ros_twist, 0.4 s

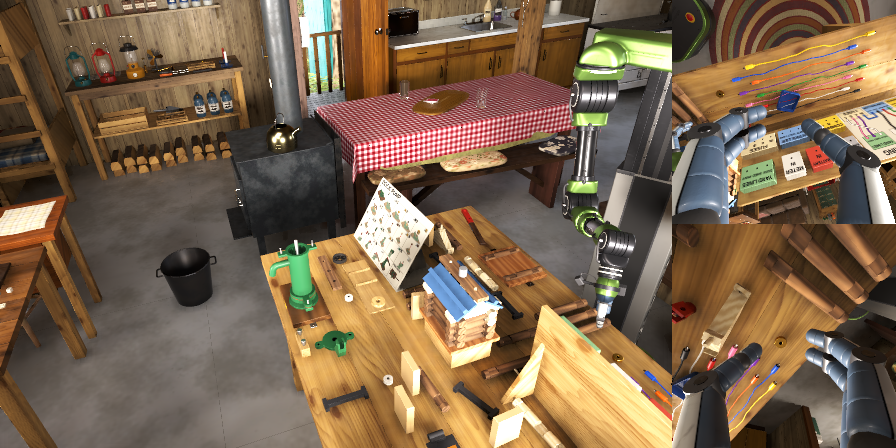R 509 64 150, -9 6 -99, -98 -20 8, 48, tips 0 -33 146, 12 32 147, -12 31 146. L 520 370 373, 29 0 -96, 70 69 20, 38, tips 0 28 145, 12 -27 146, -12 -27 146. Base. Camera 1767 257 1190, -58 -61 -54, -69 72 -7

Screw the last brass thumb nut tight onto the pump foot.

right_twist: {linear: {x: -0.021, y: 0.105, z: -0.097}, angular: {x: 0.14, y: -0.10, z: 0.28}}
right_gripper: {position: 0.048}
right_thumb: {thumb_x: 0.000, thumb_y: 0.000, thumb_z: 0.000}
right_index: {index_x: 0.000, index_y: 0.000, index_z: 0.000}
right_middle: {middle_x: 0.000, middle_y: 0.000, middle_z: 0.000}
left_twist: {linear: {x: 0.000, y: 0.000, z: 0.000}, angular: {x: 0.00, y: 0.00, z: 0.00}}
left_gripper: {position: 0.038}
left_thumb: {thumb_x: 0.000, thumb_y: 0.000, thumb_z: 0.000}
left_index: {index_x: 0.000, index_y: 0.000, index_z: 0.000}
left_middle: {middle_x: 0.000, middle_y: 0.000, middle_z: 0.000}
cmd_vel: {linear: {x: 0.000, y: 0.000}, angular: {z: 0.000}}
